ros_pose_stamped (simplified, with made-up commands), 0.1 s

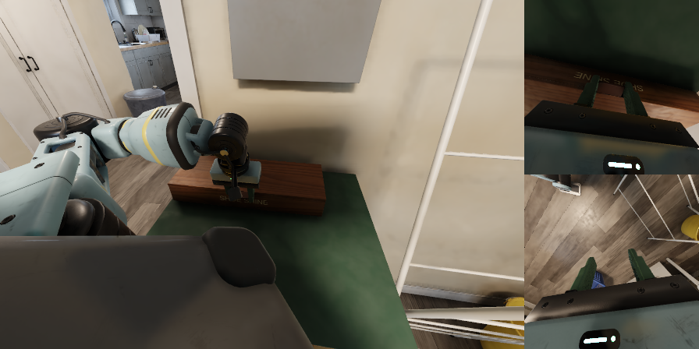R 403 -280 150, 1 0 -100, 93 37 1, 58. L 329 470 66, 15 19 -97, -80 60 -1, 44. Base. Head 61 36. Camera 179 76 448, 38 71 -59, 88 -48 0
right_pose: {position: {x: 0.4025, y: -0.2797, z: 0.1502}, orientation: {x: 0.560, y: 0.828, z: 0.002, w: 0.002}}
right_gripper: {position: 0.0579}
left_pose: {position: {x: 0.3294, y: 0.4697, z: 0.0660}, orientation: {x: -0.444, y: 0.888, z: 0.051, w: 0.108}}
left_gripper: {position: 0.0438}
base: {forward: 0.0000, left: 0.0000, turn_left: 0.000}
head: {pan: 1.072, tilt: 0.637}

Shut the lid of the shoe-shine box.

right_pose: {position: {x: 0.4028, y: -0.2795, z: 0.1502}, orientation: {x: 0.560, y: 0.828, z: 0.002, w: 0.002}}
left_pose: {position: {x: 0.3299, y: 0.4705, z: 0.0651}, orientation: {x: -0.444, y: 0.888, z: 0.051, w: 0.108}}
left_gripper: {position: 0.0598}
base: {forward: 0.0001, left: 0.0000, turn_left: 0.000}
head: {pan: 1.070, tilt: 0.637}
